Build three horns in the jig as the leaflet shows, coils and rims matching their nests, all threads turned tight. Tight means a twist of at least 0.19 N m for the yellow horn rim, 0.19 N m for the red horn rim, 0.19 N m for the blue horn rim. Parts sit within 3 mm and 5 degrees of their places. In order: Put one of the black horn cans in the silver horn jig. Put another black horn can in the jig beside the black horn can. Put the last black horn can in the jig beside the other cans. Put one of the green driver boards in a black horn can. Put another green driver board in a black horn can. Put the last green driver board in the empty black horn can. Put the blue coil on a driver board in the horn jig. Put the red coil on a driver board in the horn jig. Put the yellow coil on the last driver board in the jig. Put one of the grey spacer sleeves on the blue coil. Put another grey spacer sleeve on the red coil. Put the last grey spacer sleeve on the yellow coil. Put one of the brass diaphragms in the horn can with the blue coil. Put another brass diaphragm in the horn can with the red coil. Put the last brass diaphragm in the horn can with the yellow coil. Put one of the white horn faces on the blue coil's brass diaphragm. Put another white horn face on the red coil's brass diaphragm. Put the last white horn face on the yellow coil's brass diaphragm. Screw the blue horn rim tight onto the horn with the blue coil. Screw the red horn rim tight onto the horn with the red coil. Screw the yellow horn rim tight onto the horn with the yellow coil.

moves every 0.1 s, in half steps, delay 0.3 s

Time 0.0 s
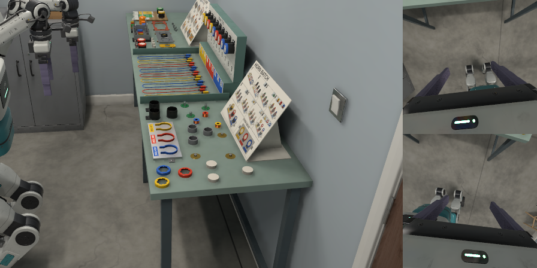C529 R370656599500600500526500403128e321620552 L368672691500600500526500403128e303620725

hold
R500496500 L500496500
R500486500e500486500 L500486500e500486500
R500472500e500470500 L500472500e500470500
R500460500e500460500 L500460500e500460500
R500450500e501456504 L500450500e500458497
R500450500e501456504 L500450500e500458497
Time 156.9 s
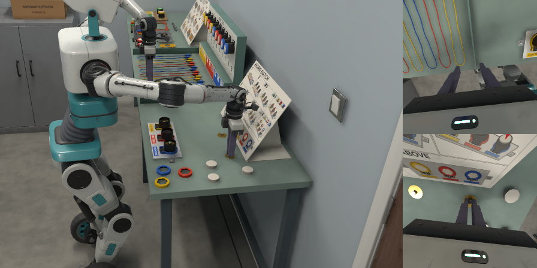C529 R538728612500600500520500402011e481642567 L444700729500600500520500402060e394612782

R498468501
R491446504e491474492
R476430508e488468487
R447440520e479470476
R419464529
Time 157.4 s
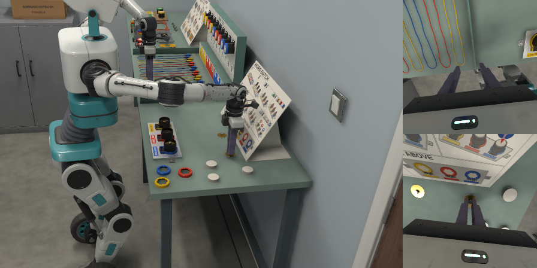C529 R538725612500600500520500402011e481641567 L444700729500600500520500402060e394612782

R404484535
R401496538
R399502539501502502500
R399500539e490490490
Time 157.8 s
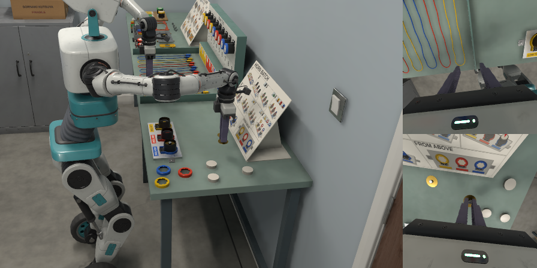C529 R527713616501600500520500402011e476635562 L444700729500600500520500402060e394612782

R398500537
R398502537
R402502537
R409500536
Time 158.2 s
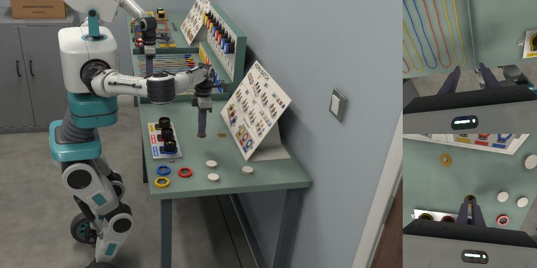C529 R505712625501600500519500402011e473633557 L444700729500600500520500402060e394612782

R423502531e510484523
R437502526
R453504518
R467506513
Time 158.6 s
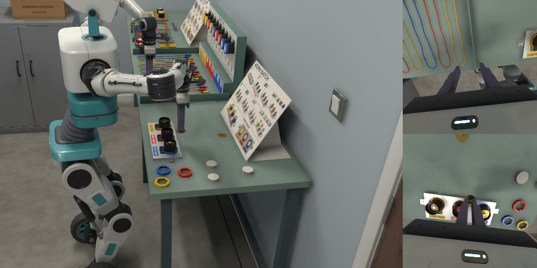C529 R484712632501600500519500402011e474631559 L444700729500600500520500402060e394612782

R480508507
R491508504
hold
hold
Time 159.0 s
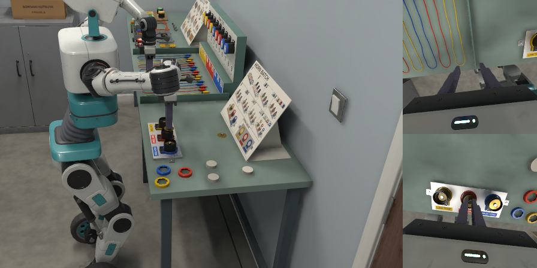C529 R473713637500600500519500402011e476629563 L444700729500600500520500402060e394612782

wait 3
R500502497
R500506497
R500508497
R499508498
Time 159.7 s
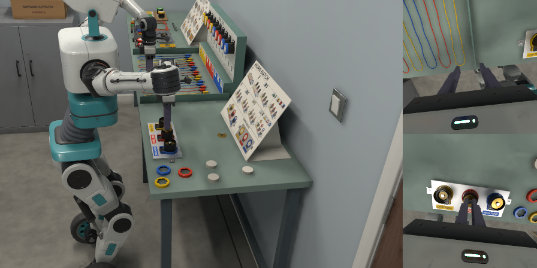C529 R472714637500600500519500402011e476629564 L444700729500600500520500402060e394612782

R500510500
R500510500
R500510500
R500510500
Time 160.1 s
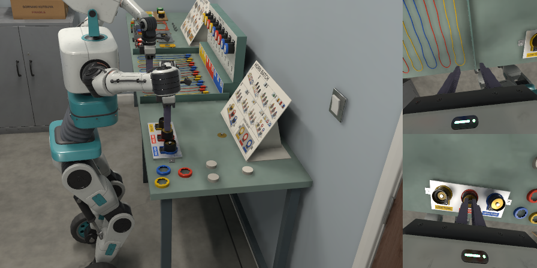C529 R472715637500600500519500402011e476630564 L444700729500600500520500402060e394612782

R500506500500500500510
R500502500500500500503
hold
hold
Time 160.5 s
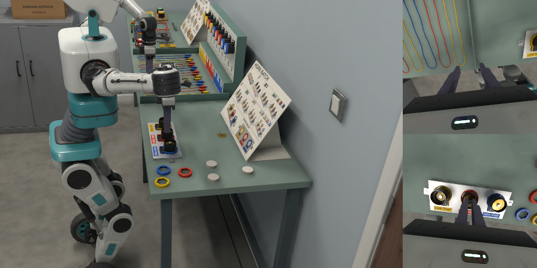C529 R472718637500600500519500402011e477631564 L444700729500600500520500402060e394612782

hold
hold
hold
hold
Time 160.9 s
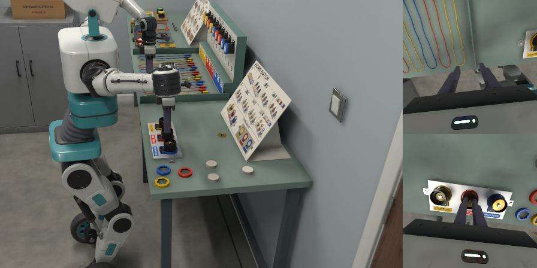C529 R472718637500600500519500402015e477631564 L444700729500600500520500402060e394612782

R500490500
R506480501
R526474508
R551476514500500500518
R578486524e512490526
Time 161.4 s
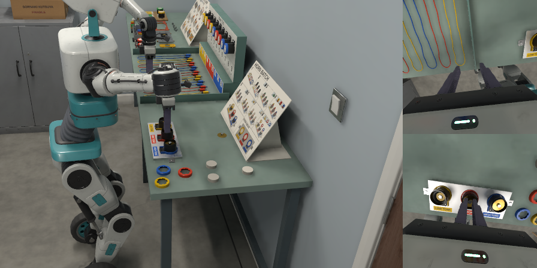C529 R472717637500600500519500402013e477631564 L444700729500600500520500402060e394612782

R596496527
R603500530
R606502530
R607502532e523504550
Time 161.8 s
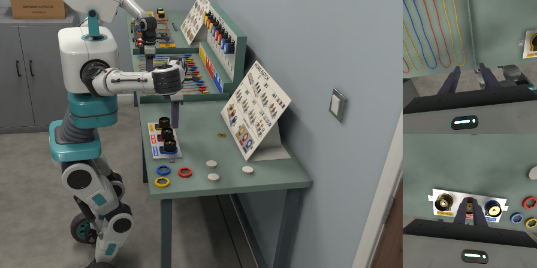C529 R483712640500600500519500402028e478629566 L444700729500600500520500402060e394612782

R606502530e524504557
R603502530e522510559
R596506527e520514560
R580516522
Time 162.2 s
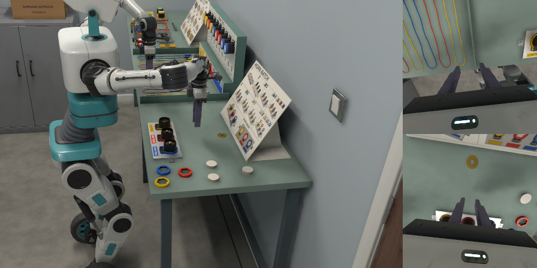C529 R505713646499600500519500402032e483630576 L444700729500600500520500402060e394612782

R560524520
R538530511
R520530507
R510524503
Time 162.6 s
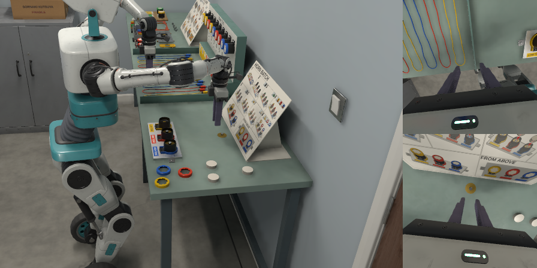C529 R525714652499600500519500402032e487633589 L444700729500600500520500402060e394612782

R503514500
hold
hold
R500500500
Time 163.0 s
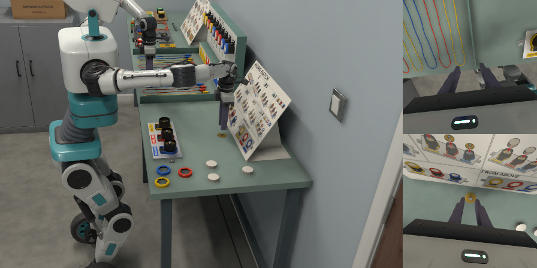C529 R531720654500600500519500402032e489638593 L444700729500600500520500402060e394612782

hold
hold
R500512500
R499524498
R499530498
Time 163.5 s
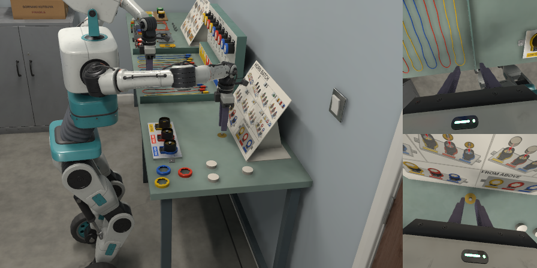C529 R531721654500600500519500402032e489638593 L444700729500600500520500402060e394612782

R500530500
R500520500
R500512500
hold
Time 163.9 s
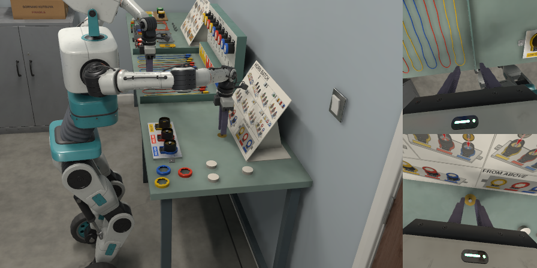C529 R531726654500600500519500402032e489640593 L444700729500600500520500402060e394612782

hold
R500500500500498500468
hold
hold
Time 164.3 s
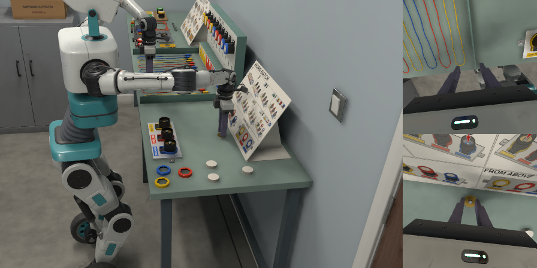C529 R531728654500600500519500402032e490642594 L444700729500600500520500402060e394612782

hold
hold
hold
R500498500
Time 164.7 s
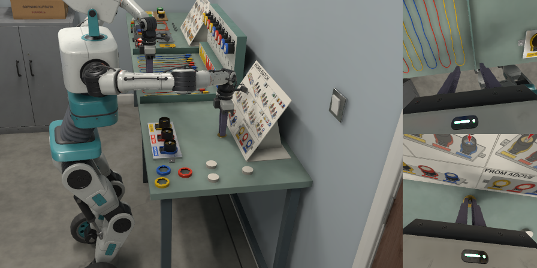C529 R531728654500600500520500402011e490642594 L444700729500600500520500402060e394612782

R500486500
R500470500
R493448500e495466496
R480434503
R451440505
R423458508
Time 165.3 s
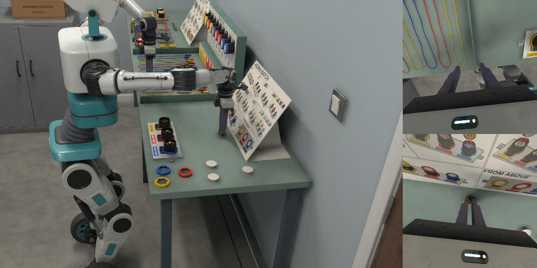C529 R531725654500600500520500402011e489640593 L444700729500600500520500402060e394612782

R407478510
R400494511
R397502510e492482486
R397502510500502503500e492480493
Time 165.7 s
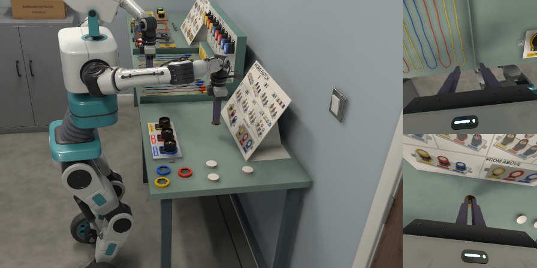C529 R521713655501600500520500402011e487632589 L444700729500600500520500402060e394612782

R398500512e494482499
R400500511
R406500511
R414500510
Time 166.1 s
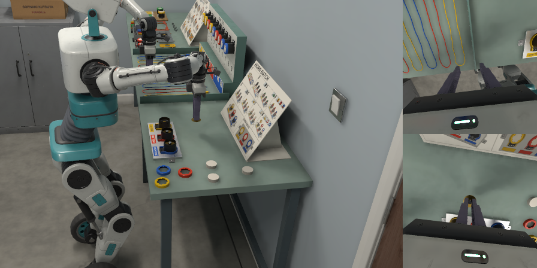C529 R499712657501600500519500402011e485628585 L444700729500600500520500402060e394612782

R428502507
R440502508
R456504505
R470508503e499492516
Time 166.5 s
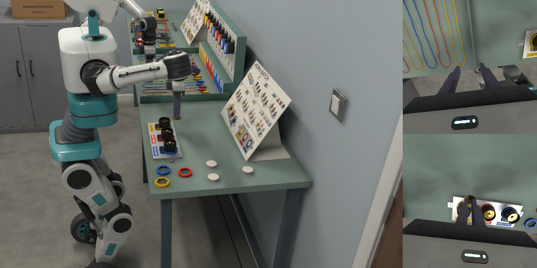C529 R479712659501600500519500402011e485625587 L444700729500600500520500402060e394612782

R483508501
R493506500
R498504501
hold
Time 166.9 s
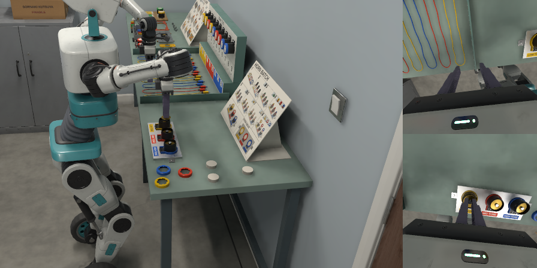C529 R468713660500600500519500402011e485624590 L444700729500600500520500402060e394612782

hold
hold
hold
R500502500
R500504497
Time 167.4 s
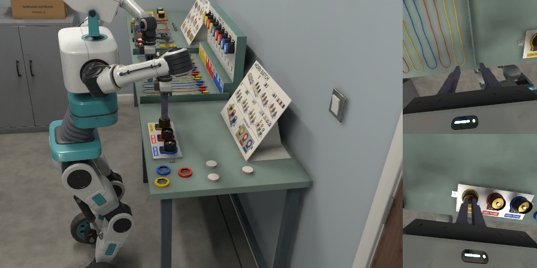C529 R467714660500600500519500402011e485624591 L444700729500600500520500402060e394612782

R500508497
R502510499
R500510500
R500510500
R500510500
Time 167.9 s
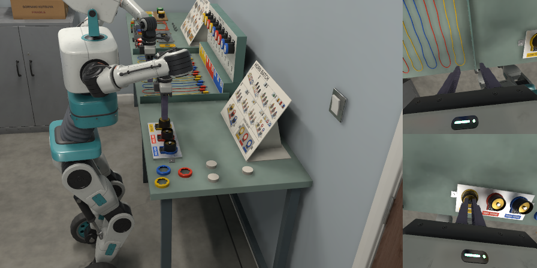C529 R468715660500600500519500402011e485624591 L444700729500600500520500402060e394612782

R500508500
R500506500500500500510
R500502500500500500503
hold
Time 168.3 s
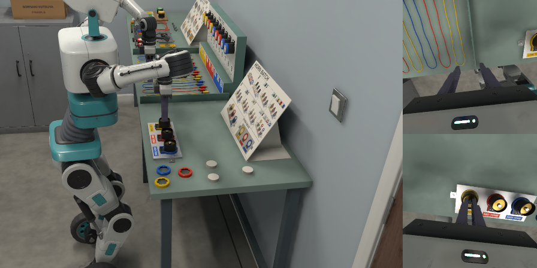C529 R468717660500600500519500402011e486626591 L444700729500600500520500402060e394612782

hold
R500500500
hold
hold
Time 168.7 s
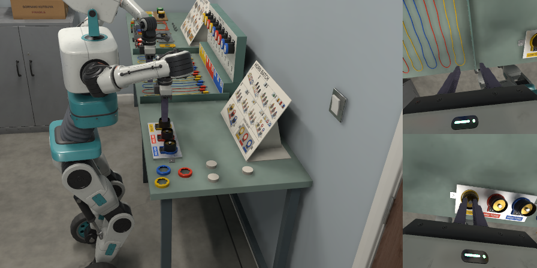C529 R468718660500600500519500402016e486626591 L444700729500600500520500402060e394612782

hold
R500490500
R502480496
R513474480
R524476459500500500540
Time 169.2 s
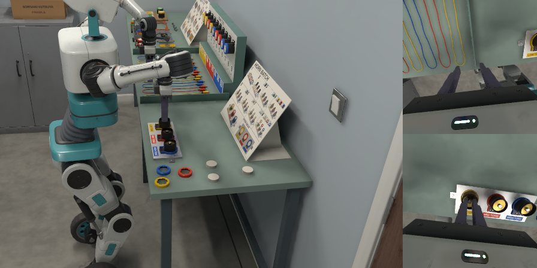C529 R468718660500600500519500402014e486626591 L444700729500600500520500402060e394612782

R538486434500500500540
R547496417500500500540
R553500412500500500540e463518405
R554500409499500498534e457518410
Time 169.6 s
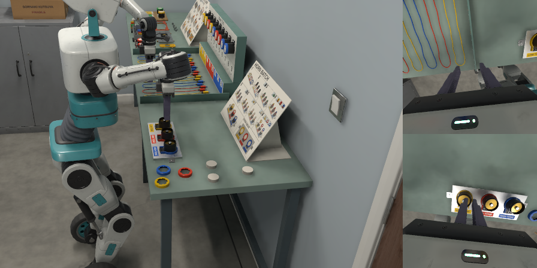C529 R471713654500600500519500402014e484625585 L444700729500600500520500402060e394612782

R552500410e454524417
R552502410e452528424
R555502410
R555500410
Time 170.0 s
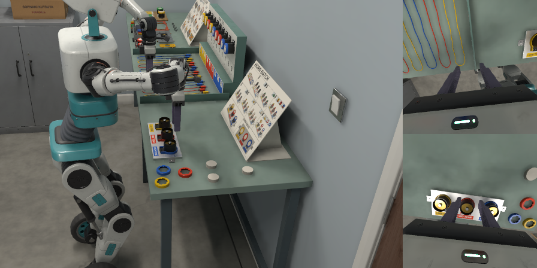C529 R483712634500600501519501402054e476629563 L444700729500600500520500402060e394612782

R554500409
R554500409
R552500410
R553500412
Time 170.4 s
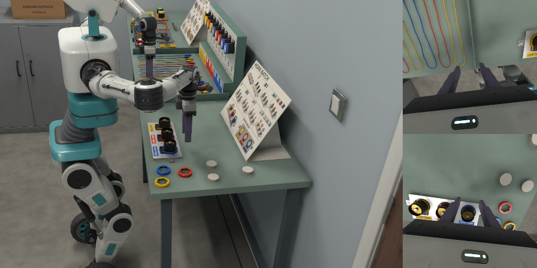C529 R494713615500600501519501402058e465636548 L444700729500600500520500402060e394612782

R555500410497498500500
R553502412
R550504414
R546506422e492500496
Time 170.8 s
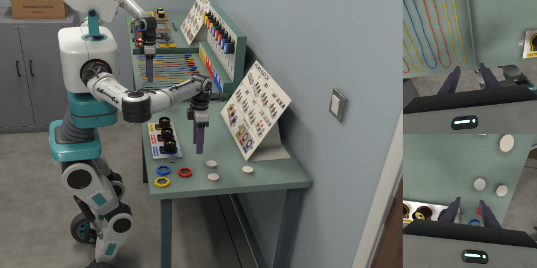C529 R506713595500600501519501402058e456642540 L444700729500600500520500402060e394612782

R537514437
R531522454
R518528471
R509528486
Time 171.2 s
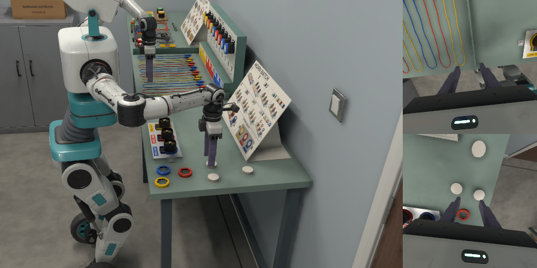C529 R516714577500600500520500402058e453644537 L444700729500600500520500402060e394612782

R504520495
R502512499
hold
hold
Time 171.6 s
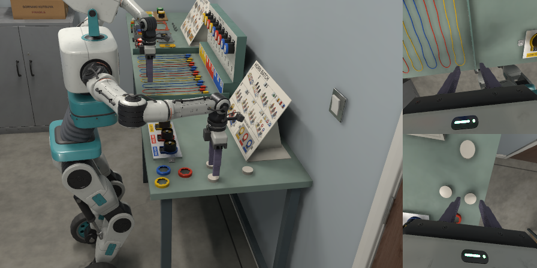C529 R520720572500600500520500402058e453645537 L444700729500600500520500402060e394612782

hold
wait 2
R500512500
R498522501
R498526501
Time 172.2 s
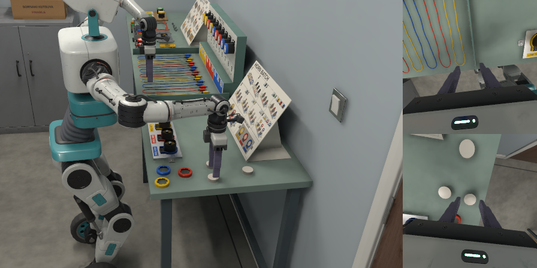C529 R520720571500600500520500402058e453645537 L444700729500600500520500402060e394612782

R498526501
R500518500
R500510500
R500504500
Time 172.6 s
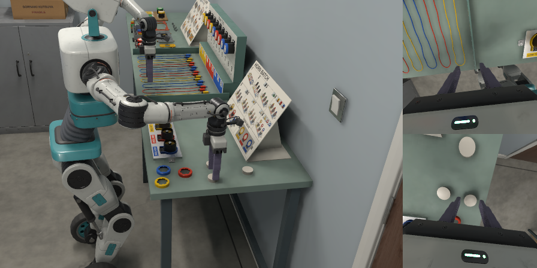C529 R520724572500600500520500402058e454646538 L444700729500600500520500402060e394612782

hold
R500500500500500500460
R500500500500500500460
R500500500500500500460
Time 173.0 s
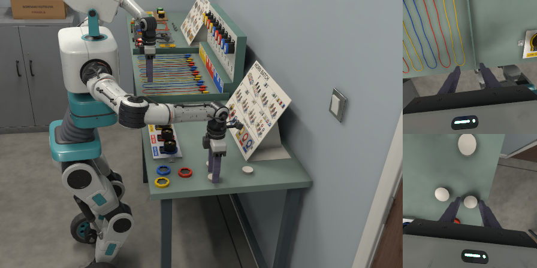C529 R520727572500600500520500402058e454646538 L444700729500600500520500402060e394612782

hold
R500500500500500500460
R500500500500500500490
R500498500500500500490
R500486500500500500490
R498468501
R490442507
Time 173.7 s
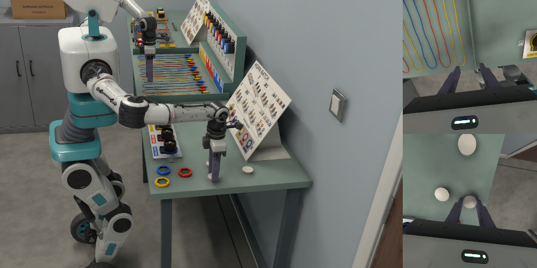C529 R520727572500600500520500402040e454646538 L444700729500600500520500402060e394612782

R482426519
R459440541
R436466564
R423488574
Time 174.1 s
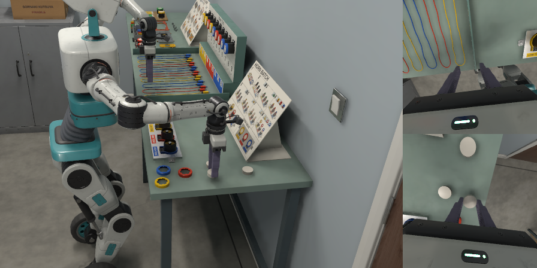C529 R519720572500600500520500402040e453646537 L444700729500600500520500402060e394612782

R422498576
R421502578
R421502578
R422502576
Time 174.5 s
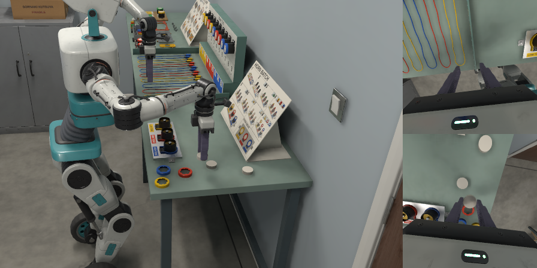C529 R507711584501600499520499402040e450646535 L444700729500600500520500402060e394612782

R427502573502502503500
R437502563e525480516
R448502550e523478517
R461504537
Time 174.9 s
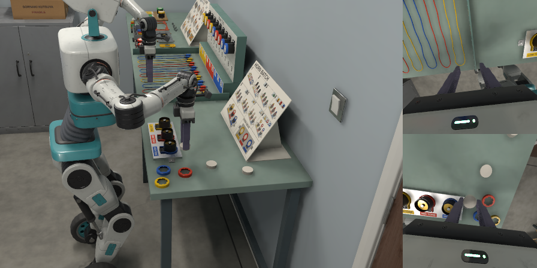C529 R490711601501600499520499402040e452645537 L444700729500600500520500402060e394612782

R473506528
R486508515
R493508508
hold
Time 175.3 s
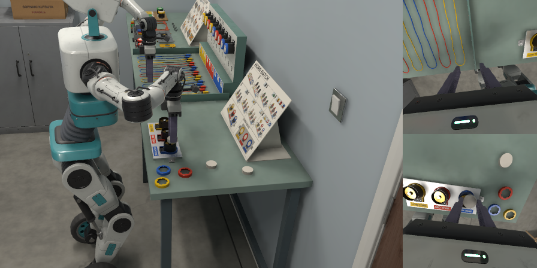C529 R479711612500600499519499402040e457641540 L444700729500600500520500402060e394612782

hold
hold
hold
hold
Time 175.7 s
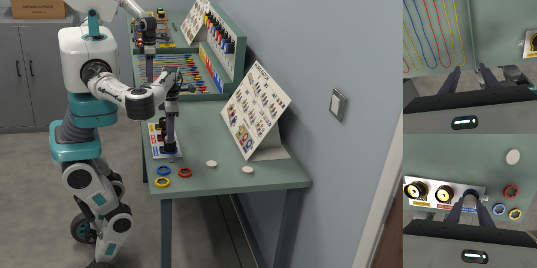C529 R476713614500600500519500402040e459641542 L444700729500600500520500402060e394612782

R502502499
R502506496
R500508497
R500510500
R500510500
R500510500
R500508500500500500510
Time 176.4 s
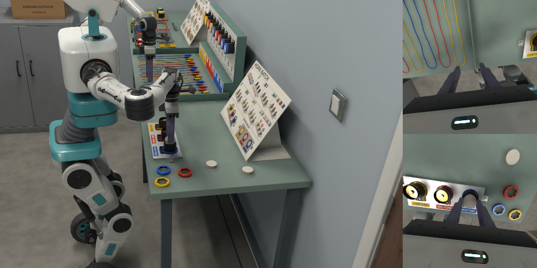C529 R477714614500600500519500402040e458641541 L444700729500600500520500402060e394612782

hold
hold
hold
hold
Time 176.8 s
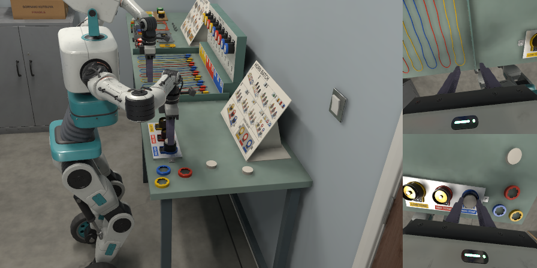C529 R477716614500600500519500402040e459642541 L444700729500600500520500402060e394612782

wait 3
R502488499
R509476496500500500508
R535476483
R560482470
